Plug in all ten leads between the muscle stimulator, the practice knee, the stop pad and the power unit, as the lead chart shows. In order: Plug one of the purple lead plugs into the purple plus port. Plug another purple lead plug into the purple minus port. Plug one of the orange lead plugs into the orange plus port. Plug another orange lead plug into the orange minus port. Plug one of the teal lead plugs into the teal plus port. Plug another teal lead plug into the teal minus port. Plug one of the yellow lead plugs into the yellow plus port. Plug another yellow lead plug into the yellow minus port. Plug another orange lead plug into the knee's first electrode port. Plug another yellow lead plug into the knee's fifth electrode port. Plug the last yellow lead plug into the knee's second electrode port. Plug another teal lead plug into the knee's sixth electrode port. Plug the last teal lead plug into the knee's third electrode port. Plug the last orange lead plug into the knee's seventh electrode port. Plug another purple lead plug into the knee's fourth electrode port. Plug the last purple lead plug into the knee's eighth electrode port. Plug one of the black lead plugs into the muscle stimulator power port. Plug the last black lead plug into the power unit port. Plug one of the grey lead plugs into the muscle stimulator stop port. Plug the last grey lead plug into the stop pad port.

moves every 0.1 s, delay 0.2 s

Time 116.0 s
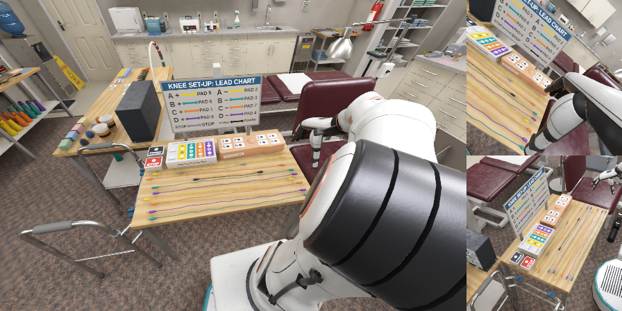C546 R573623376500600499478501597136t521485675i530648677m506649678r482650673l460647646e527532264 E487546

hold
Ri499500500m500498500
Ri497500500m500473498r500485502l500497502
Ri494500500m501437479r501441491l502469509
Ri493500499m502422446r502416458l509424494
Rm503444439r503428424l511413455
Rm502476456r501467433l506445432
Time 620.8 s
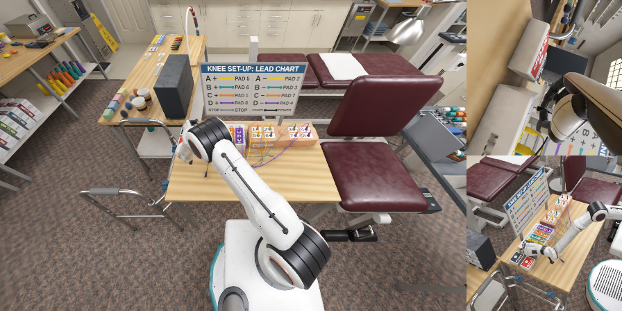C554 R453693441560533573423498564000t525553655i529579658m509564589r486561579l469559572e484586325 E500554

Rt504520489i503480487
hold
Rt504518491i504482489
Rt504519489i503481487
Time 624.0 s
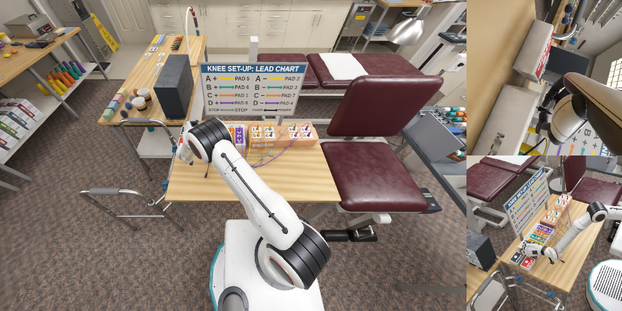C554 R454695440560533572424499564004t524548655i526585657m509563593r485560582l469558575e484587325 E500554

R501494500500500501500m500501506l501500505
R501489501499500504500m500500503r500500503l501500502
R502486501499499505500m500500502l501500502
R502486501499499505500r500500503l500500502
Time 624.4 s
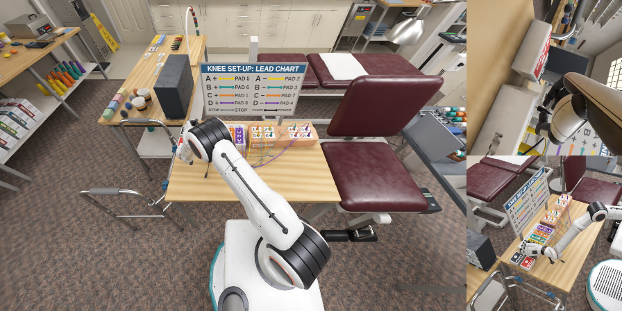C554 R454693440560534572423498564005t524548655i526586657m509562604r486558588l469556581e484587325 E500554

R502491500r500500503l500500502
R501495500500500502500
Rr500499502l501499501
Rr500499502
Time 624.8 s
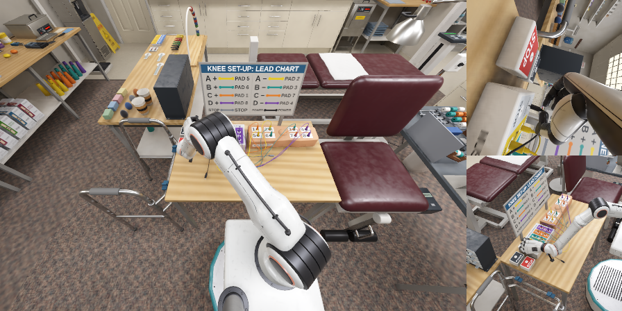C554 R454689441557538572423495564005t524548655i526586657m509562605r486558592l469556584e486581324 E500554

Rr500499501
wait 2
Rt500504500i500496500
Rt500505500i500495500
R501499499i500495500
Rt500503500i500495500
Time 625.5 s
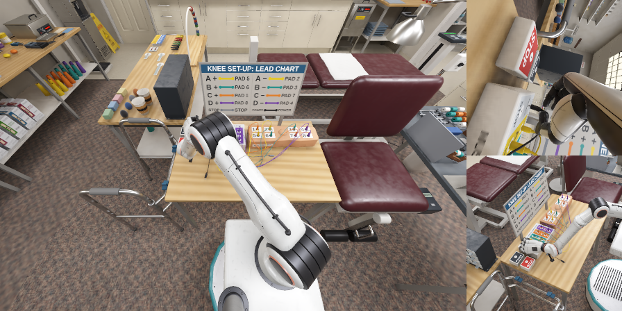C554 R454689441557539573423494564002t524550655i526584657m509562605r486557594l470555584e486581324 E500554

Rt500503500i500495500
Rt500503500i501495500
Rt500504500i501494500
Rt500504500
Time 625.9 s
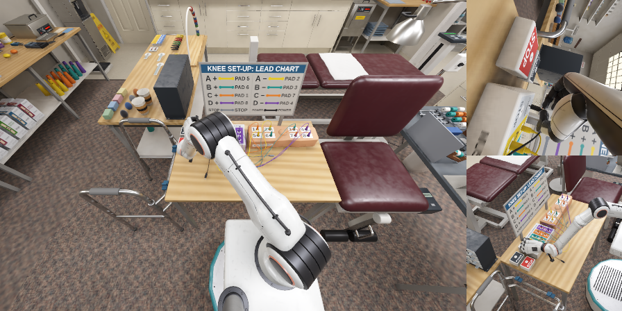C554 R454690441557539573423494564000t524554655i526579657m509561605r486557594l470555584e486581324 E500554

Rt500500499i500499499
Rt501503497i501496497m500500499r500500499l500500499
Rt501505497i501495497m500500497r500501497l500501498
Rl501501497
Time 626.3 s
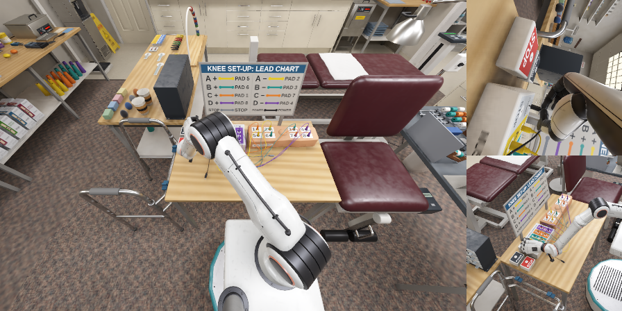C554 R454690441557539573423494564000t524556655i527576657m509562605r486557594l470555584e486581324 E500554

Rt501506498i501495498m500500497r500501497l501501497
R501500499t501507497i501494497m500500497r500500497
R500501499i501493497m500500497l500500498
R500503498
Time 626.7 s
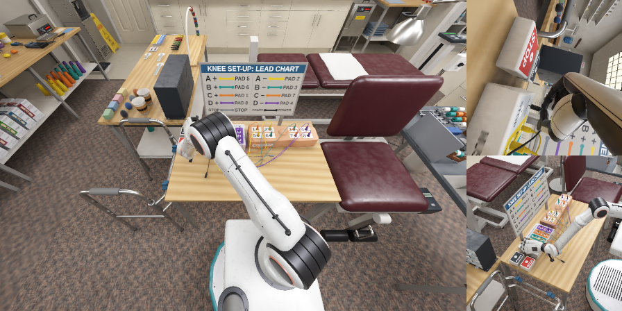C554 R454689441557539573423494564000t524556655i527576657m509562602r486558590l470556581e486581324 E500554

R501505498t502508496i501492496m500500498r500501498
R502507497
R502509496t503509496i502491495m500500498l500501498
R502511495t503510495i502490494r499500498
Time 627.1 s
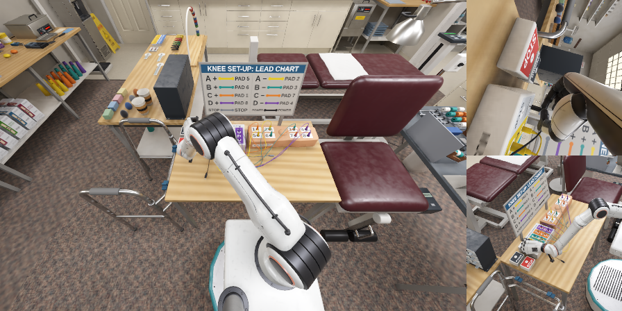C554 R453690441557538573423494564000t523556655i527576658m509562599r486558588l470556580e486582324 E500554

R503512495
R504511497t503511495i501489493m500501499
R504509499
Rt503512494i502487493m500501498r500501499l501500499
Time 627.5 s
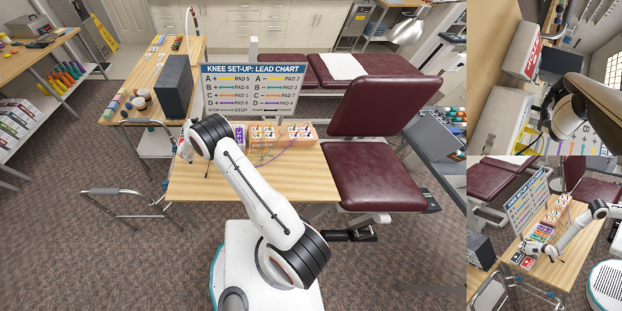C554 R453692440557538573423493563000t523556655i527576658m509562597r486558586l469557578e485583325 E500554

R503508497
Rt504513494i503486492m500500498r500501498
hold
Rt504514493i503485491l500501499
hold
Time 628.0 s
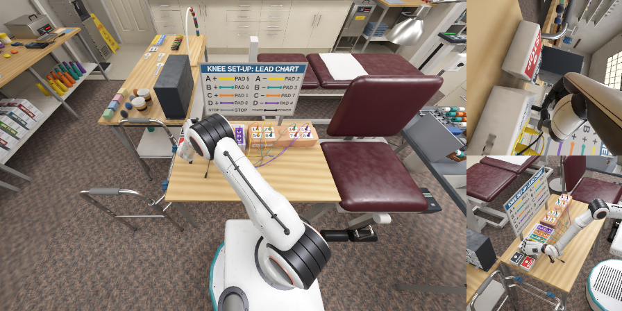C554 R453692440557538573423493563000t523556655i526576658m509563595r486559584l469557577e485583325 E500554

Rt503515492i502484490m500500499r500501498l501501498
hold
Rt502516491i501483489m500500498l501500499
hold
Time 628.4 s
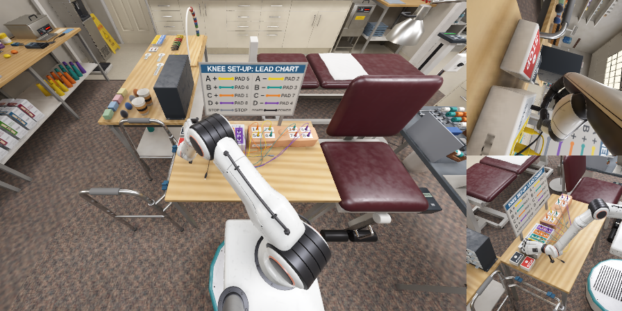C554 R453691441557538573423493563000t524556655i528576658m509563594r486559583l469558576e485583325 E500554

R503507498t502511494i502488493
R502504499t499503499i499497498m500500501
R499500498t499499500i499501500
R495494490499499499500t500498500i500502500
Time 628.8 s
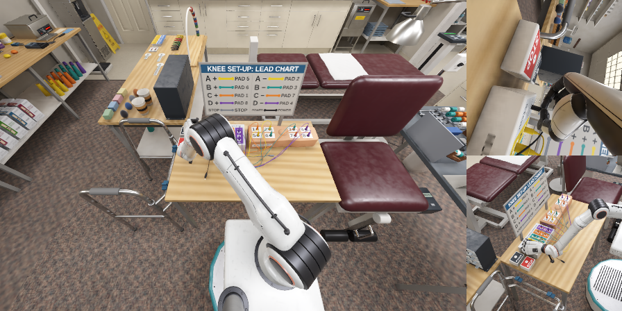C554 R453691441557538573423493563000t524557655i527576658m509563592r486560582l469558575e485583325 E500554

R491489480497497499500t500497500i500503500
R494485470493495500500t500495500i499505500m500500503r500499503l500499502
R501486468488494502500t501494500i499507499m500498505
R506490472485495503500i499505499m500498506r500496505l501496505
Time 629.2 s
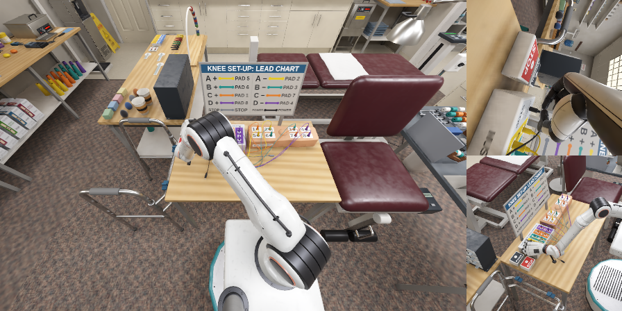C555 R451690436556540573422496562000t523555655i526578658m509563593r486560582l469558575e485579322 E500554

R507493477483495504500m500498506r500497505l501497505
R508496480482495505500t501500500m500499505r500497505
R508496480482496506500m500500503r500500503l501500503
R509496479482496506500m500501503r500500503l501500502
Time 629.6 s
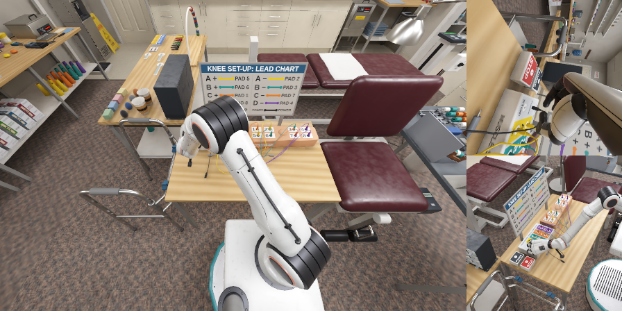C554 R451686423546558567416505553002t524549655i525585657m509560601r486556589l470555580e492564315 E500554

R509497479483495506500r500501502l500500502
R510498479483495506500m499501502r500501502l500501502
R510499478482495506500m499501502r500501502
R509498479482495507500
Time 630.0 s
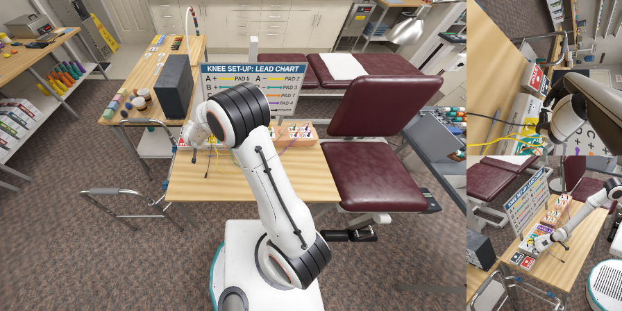C554 R454687414538574555412511546002t524550655i525585657m509561604r486556592l470554583e501554312 E500554

R509499480483495506500m500501501
R510501479482495506500
R511502479482495506500
R511502480482495506500
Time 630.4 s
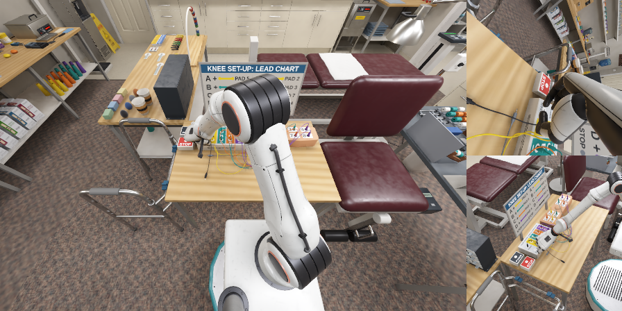C554 R457687403526590535407514534002t524550655i525585657m509561605r486557594l470555584e509549311 E500554

R510502480482495507500
R509504480482496507500
R509504481482496506500
R509505482482495506500
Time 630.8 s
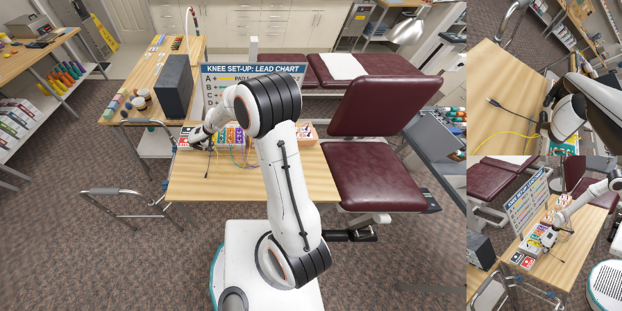C554 R460689393516598513404512523002t524550655i525585657m509562605r486557594l470555584e514549313 E500554

R508506484483496506500
R508509484482497506500
R508511485482497507500
R507513487482497507500
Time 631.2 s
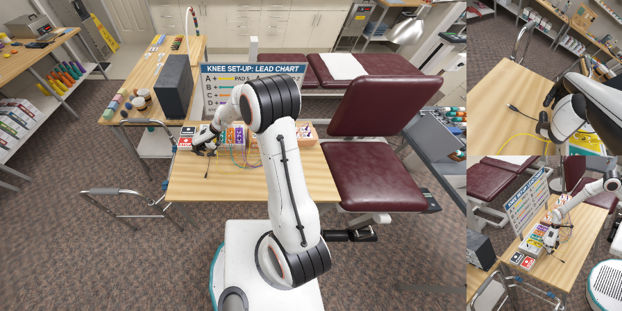C554 R462691385508599492402509515002t524550655i525585657m509562605r486557594l470555584e517553320 E500554

R507517489483497507500
R505522491485498505500
R504525494488499504500
R502523497492499502500
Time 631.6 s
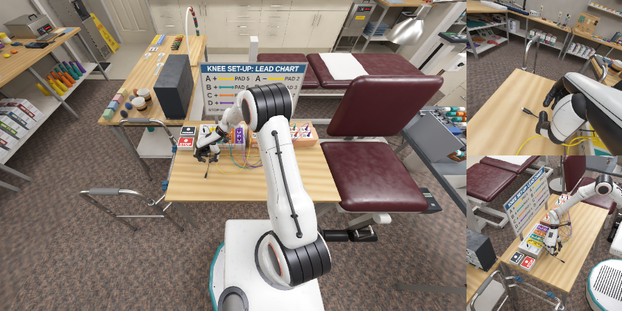C554 R464698377499593464400502508002t524550655i525585657m509562605r486557594l470555584e518564330 E500554

R502517499
hold
R501501499
hold
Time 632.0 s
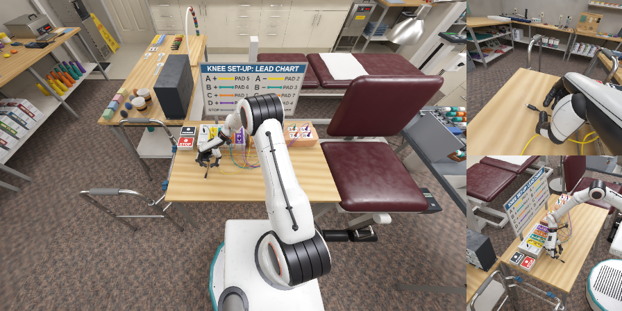C555 R465707375498589455400501506002t524550655i525585657m509562605r486557594l470555584e518576338 E500554

hold
hold
R496505491500502500500
R492512482500504500500
R491517478500506500500
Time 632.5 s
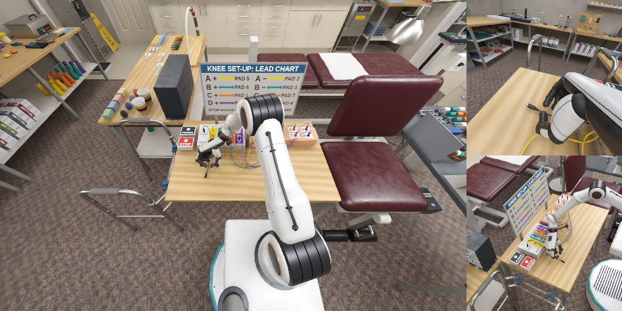C554 R465707376497589455400500507002t524550655i525585657m509562605r486557594l470555584e518576338 E500554

R492517481500507501500
R495515487500505501500
R499513494i501499500
R501507499
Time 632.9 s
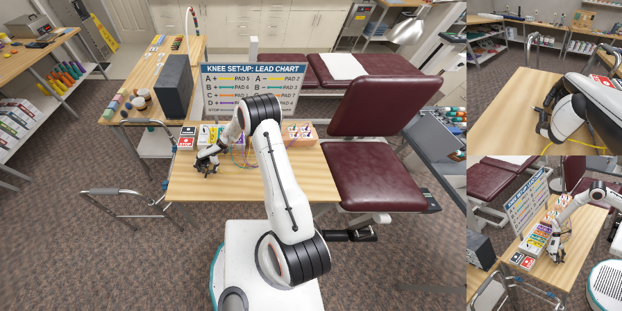C554 R461713368494589455401500515002t524550655i525585657m509562605r486557594l470555584e516575337 E500554

Ri500499500
hold
Rt498499501
Rt498501501i500498501
R501504498500500500500t498503501i500496501
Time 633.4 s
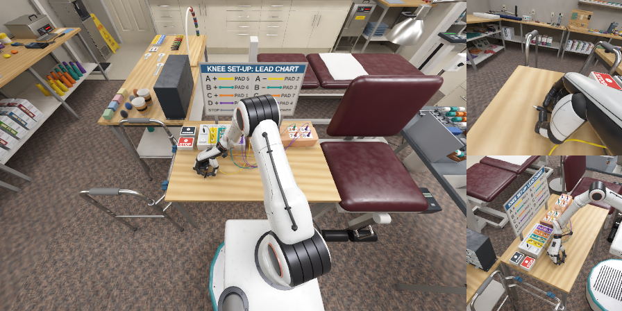C554 R460716367492589455401500517001t526550654i526584656m509562605r486557594l470555584e515577338 E500554

hold
Rt498504500i500496500
Rt498500500i500499500
Rt498502499i500498499m500500497r500501498l500500498
Ri500498499m500499495r500500496l501500496
Ri500497499r500500496
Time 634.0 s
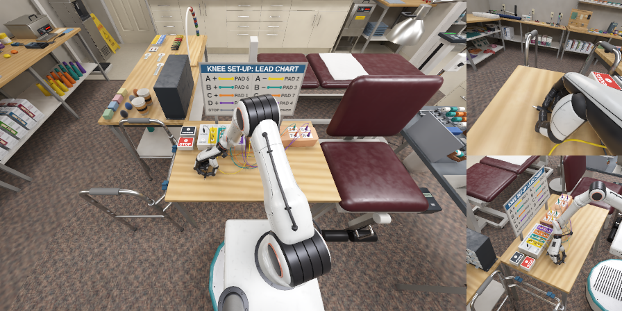C554 R460716367493589456401500517000t526551654i526580656m509562605r486557594l470555584e515576337 E500554

Rm500500495r500500496l501501496
Rm500500495r500500496l501501496
hold
R501503498t499505499i501496499m500500496r500501496l500501497
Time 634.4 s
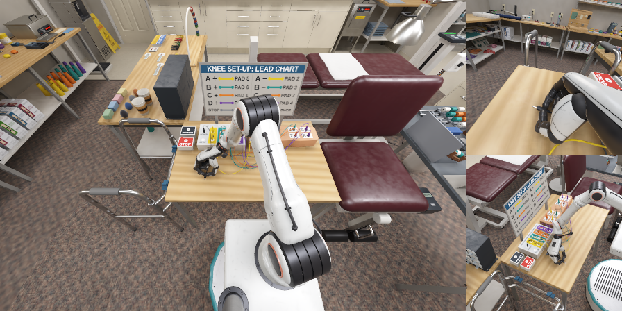C554 R460716367493589456401500517000t526551654i526580656m509561599r486557589l470556579e515576337 E500554

R501497498t500511496i502491496m500501497
R501489498502500500500t501517492i503485492m500501497r499501497l500501498
R500477500504499500500m500501497r499501497l500501498
R499468502507498499500t501514493i502487493m500501497r499501497l500501497
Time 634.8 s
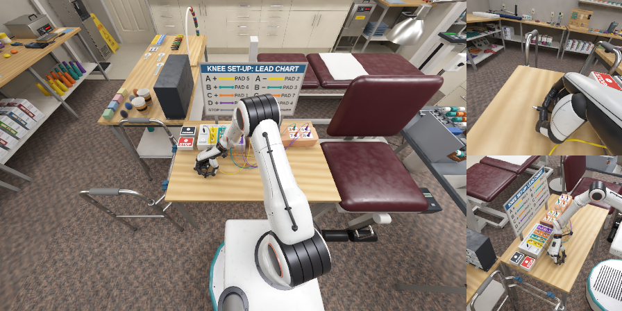C555 R460715367493589456401500517000t526553654i527579656m509562594r486558584l470557576e516576337 E500554

R496466506511497496500t501516492i502485492m500501497
R494468509513496494500t501518491i503483491m500501498r500502498l500501498
R492473511515495492500t502519490i504483490
R492477513516495492500i504482490m500501499r500502498
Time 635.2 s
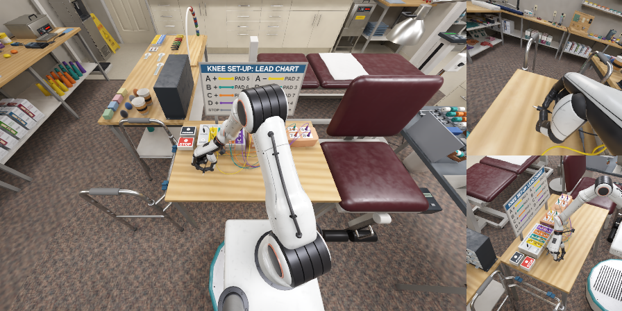C554 R459703370497595468401502514000t525553654i526579656m509563590r486559581l469558573e516565330 E500554

R491481515516496493500
R490482517516497493500
R489484518517497493500
R488486520517497494500
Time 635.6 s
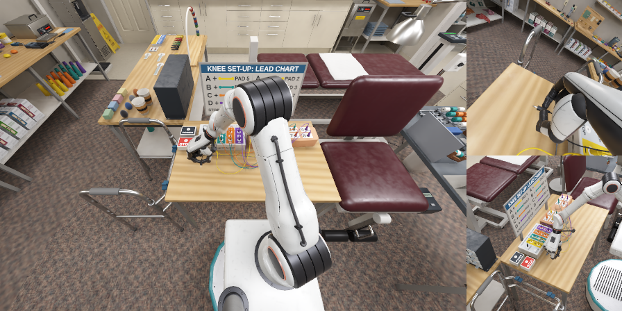C554 R456694378509599491401510510000t525553654i526578656m509564589r486561579l469559572e513555320 E500554

R488488522518497495500
R487490524518498495500
R487492524518498495500
R486493526519499496500
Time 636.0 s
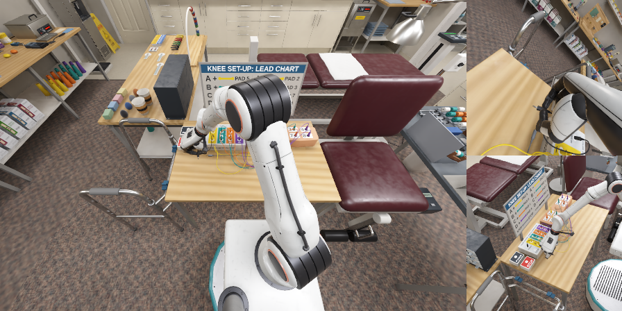C554 R451689389518597517402517509000t525553654i526578656m509564589r486561579l469559572e510551313 E500554

R486493527519499497500
R485494528519499497500
R485496529519499498500
R484497529519498499500
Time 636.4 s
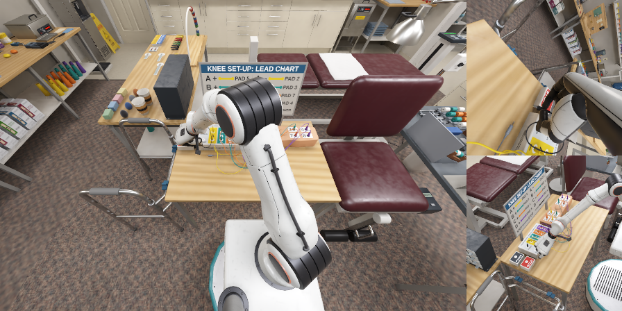C554 R445686403524588542403520513000t525553654i526578656m509564589r486561579l469559572e506551311 E500554

R484497530519499499500
R483497530519499500500
R483499531520498501500
R484500531519498502500
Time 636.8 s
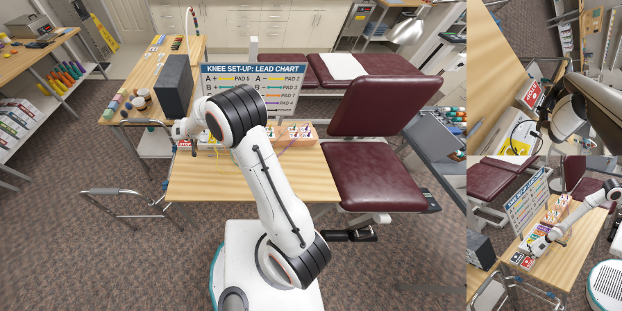C554 R438684417525573564403518517000t525553654i526578656m509564589r486561579l469559572e500556313 E500554

R484502532519498503500
R485504532519497503500
R486507533518497504500
R487509535518497505500
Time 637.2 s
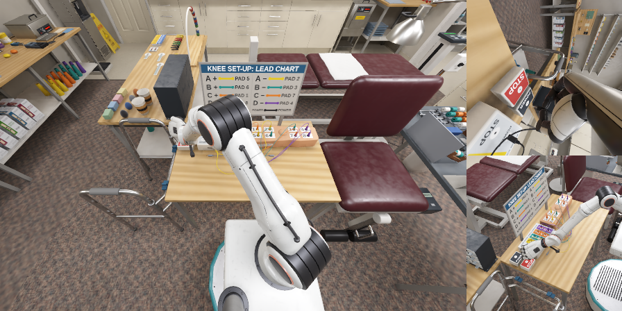C554 R430683433521553582402511518000t525553654i526578656m509564589r486561579l469559572e494565319 E500554

R491513532514498504500
R496515525509499503500
R500513518505500502500
R503510511
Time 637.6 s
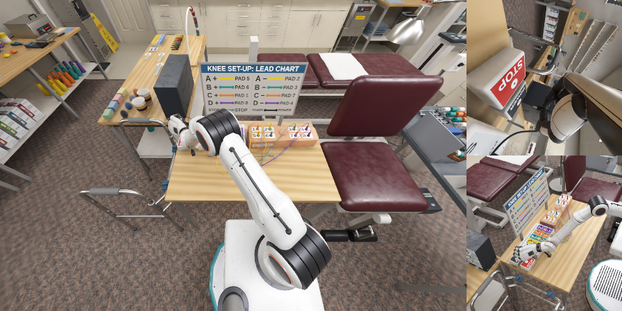C555 R425686446517537591402502517000t525553654i526578656m509564589r486561579l469559572e490581326 E500554

R503506505501500501500
Rt503518491i503484491
Rt502514494i502488494m500500499r499501499l500501499
Rt502509496i502492496m500500498r499502498
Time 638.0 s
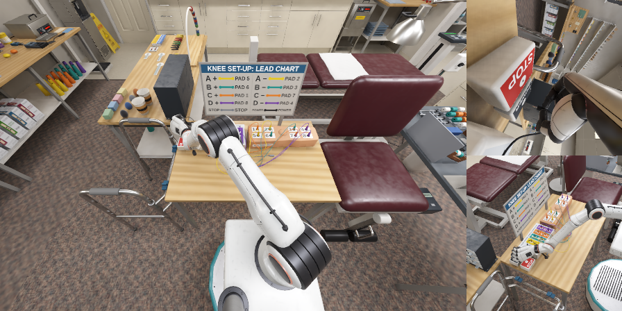C555 R425691452517533593402500518000t525553654i526578656m509564589r486561579l469559572e489589330 E500554

Rm500500499r500501499
Rl501499500
Ri501492496m500500501l501499501
hold
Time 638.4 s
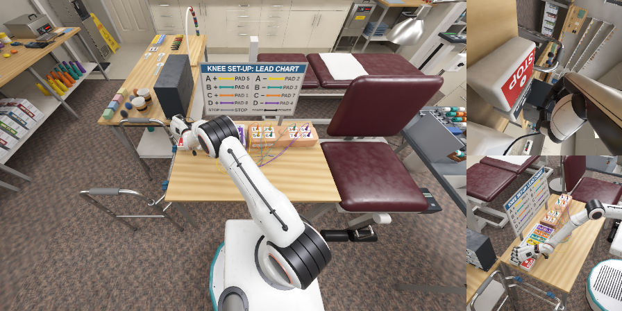C554 R425691452516533593402499518000t526553655i527579656m509564588r486562578l468560571e489589330 E500554

R501499499
R502503500498500502500
R502508500496500505500
R502509500496500505500
